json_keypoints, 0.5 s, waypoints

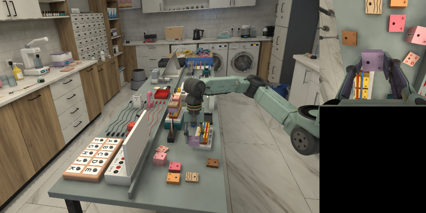R 646 151 100, 0 2 -100, 85 52 0, 49. Base. Camera 171 870 631, 63 -67 -39, -74 -66 -6
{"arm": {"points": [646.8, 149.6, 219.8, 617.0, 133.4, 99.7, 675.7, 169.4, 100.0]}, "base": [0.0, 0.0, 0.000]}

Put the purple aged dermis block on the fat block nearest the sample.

{"arm": {"points": [691.6, 9.8, 224.9, 664.2, -2.8, 105.0, 717.4, 24.3, 104.9]}, "base": [0.0, -0.2, 0.000]}
